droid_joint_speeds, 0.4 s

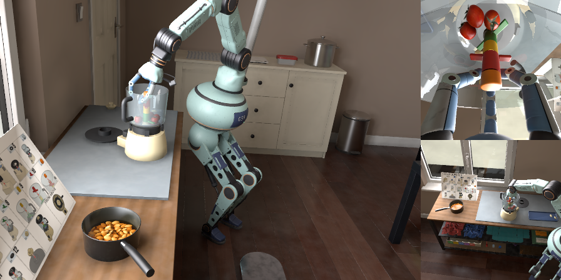R joints 89 36 85 -12 42 -2, -77 -642 244, -30 -29 -91, 25 -94 22, 26, tips 0 -22 146, 18 10 146, -18 10 146. Torso joints 206. Base. Camera 931 -1665 694, -50 77 -39, 82 57 9

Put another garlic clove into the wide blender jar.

[0.01, -0.03, -0.02, 0.01, 0.04, -0.02, 0.79, 0.000, 0.000, 0.000, 0.002, 0.001, 0.002, -0.002, 0.001, 0.002, 0.000, 0.000, 0.000, 0.000]
